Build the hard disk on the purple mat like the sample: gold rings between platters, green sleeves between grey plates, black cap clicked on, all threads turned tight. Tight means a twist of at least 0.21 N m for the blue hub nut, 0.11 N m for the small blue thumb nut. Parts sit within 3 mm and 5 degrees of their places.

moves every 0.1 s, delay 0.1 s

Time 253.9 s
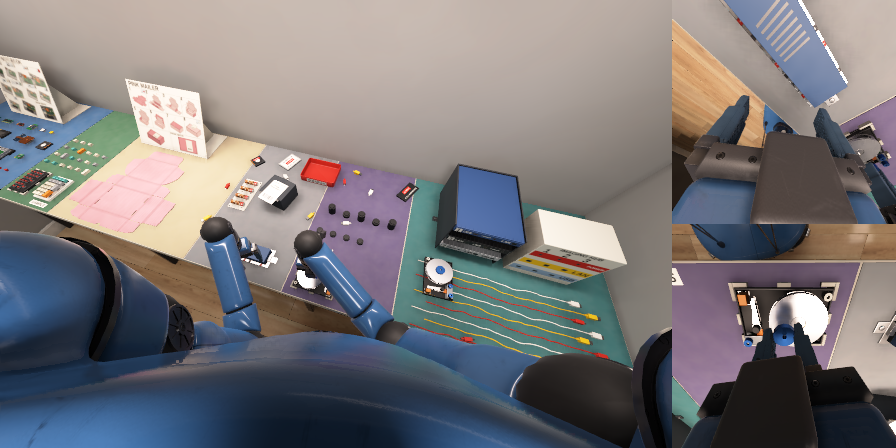C558 R477694318500600500400500508028e531647262 L419691327500600500594500535094e447653255

R496508501
hold
R501500500
hold
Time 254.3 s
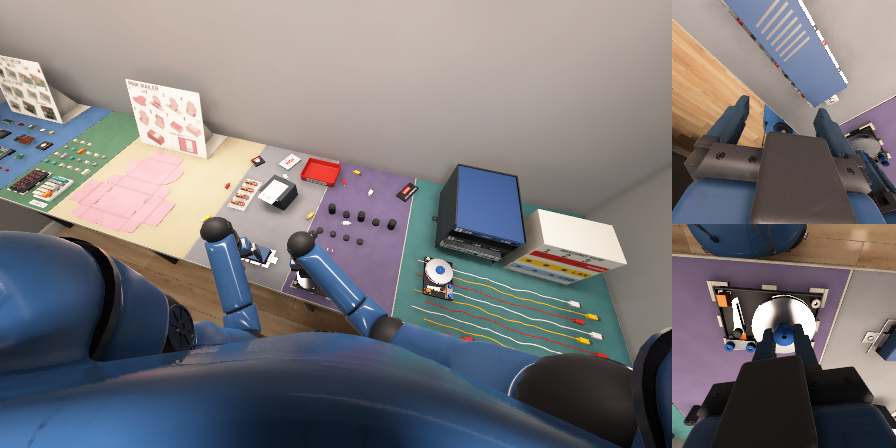C558 R475697319500600500400500507028e531647262 L418691327500600500594500535094e446653255

hold
hold
hold
hold
R500502500
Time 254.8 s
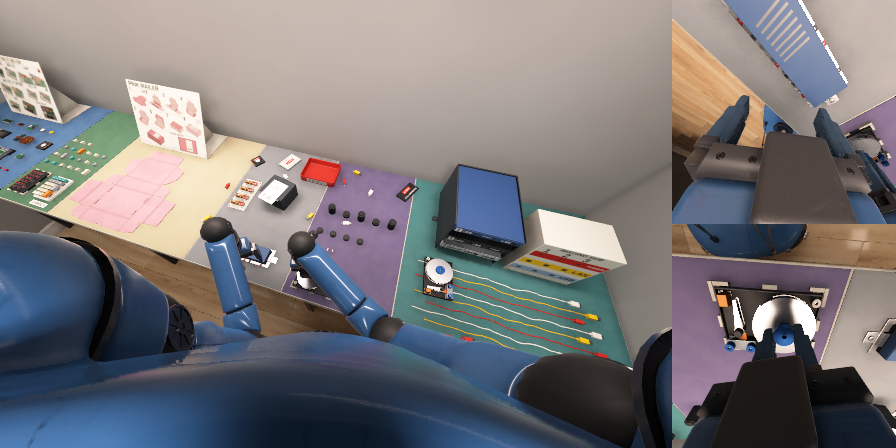C558 R476697319500600500400500507028e531647262 L419691327500600500594500535094e447653255

R500505500
R500506500
R500504500
hold
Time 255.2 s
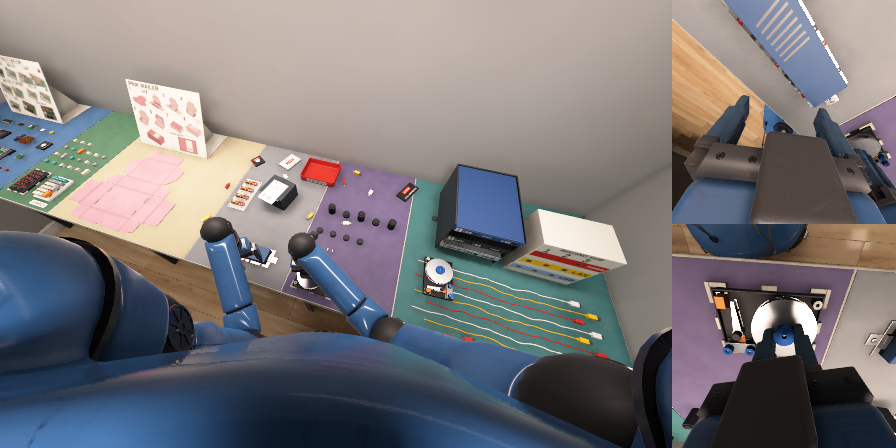C558 R475699319500600500400500507028e531647262 L419691327500600500594500535094e447653255

hold
R500501500501524499500
R500501500501548499500
R500501500500557500500
R500501500500558500500
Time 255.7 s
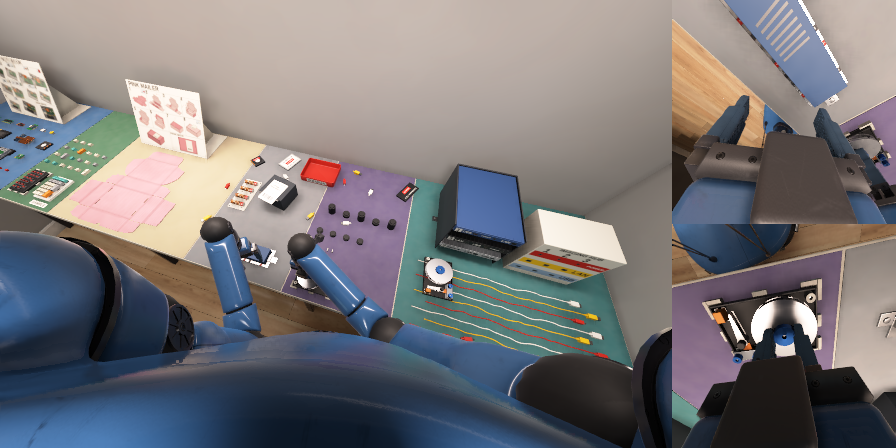C558 R475699319500600500408500540028e531647262 L419691327500600500594500535094e447653255

R500501500500559500500
R500501500500558500500
R500501500500558500500
R500501500500559500500
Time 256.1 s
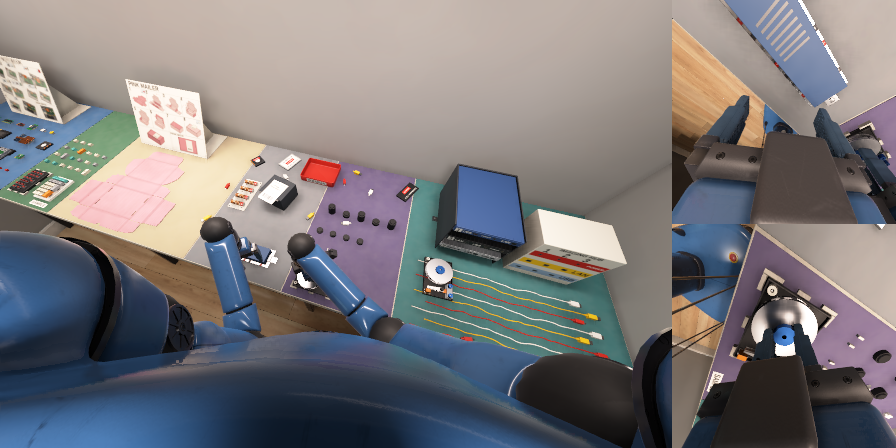C558 R475699319500600500472500596028e531647262 L419691327500600500594500535094e447653255

R500501500500559500500
R500501500500558500500
R500501499500558500500
R500501499500558500500
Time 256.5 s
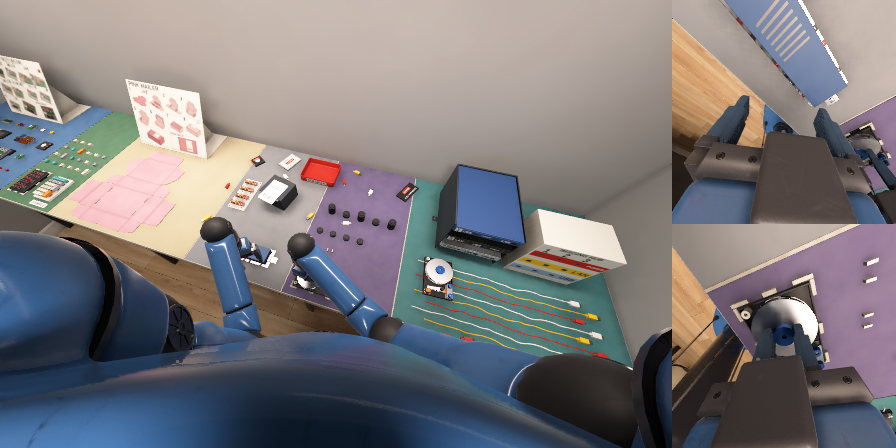C558 R475699319500600500555500583028e531647262 L419691327500600500594500535094e447653255

R500501499500558500500
R500501499500558500500
R500501500500559500500
R500501500500558500500
